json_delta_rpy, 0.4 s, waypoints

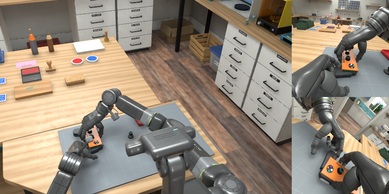R 631 28 910, 0 0 -100, 9 100 0, 51, tips 16 15 124, 25 81 125, 6 81 125, -10 43 56, -22 42 51. L 563 66 903, 19 -63 -76, -97 -25 -3, 40, tips 15 -9 124, 15 -85 125, 6 -44 74, -10 -40 66, -21 -39 60. Base. Camera -254 264 1841, 69 -39 -61, -47 -88 3

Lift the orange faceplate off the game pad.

{"right": {"position": {"x": 1.2, "y": 0.5, "z": 7.4}, "rotation": {"roll": 0.1, "pitch": -0.2, "yaw": -0.1}, "grip": 0.38, "thumb": {"thumb_x": 5.1, "thumb_y": 52.4, "thumb_z": -21.2}, "index": {"index_x": -2.8, "index_y": -27.8, "index_z": -6.9}, "middle": {"middle_x": -0.9, "middle_y": -27.8, "middle_z": -9.2}, "ring": {"ring_x": -0.3, "ring_y": -0.6, "ring_z": 0.3}, "little": {"little_x": 0.8, "little_y": -0.8, "little_z": 0.7}}, "left": {"position": {"x": -1.8, "y": 0.3, "z": -9.6}, "rotation": {"roll": 0.3, "pitch": 2.0, "yaw": 0.2}, "grip": 0.39, "thumb": {"thumb_x": 0.0, "thumb_y": -0.7, "thumb_z": 0.0}, "index": {"index_x": -3.9, "index_y": 5.9, "index_z": -0.1}, "middle": {"middle_x": 0.0, "middle_y": -0.3, "middle_z": 0.2}, "ring": {"ring_x": -0.1, "ring_y": -0.4, "ring_z": 0.2}, "little": {"little_x": 0.7, "little_y": -0.1, "little_z": 0.0}}, "base": {"forward": 0.1, "left": 0.0, "turn_left": 0.0}}
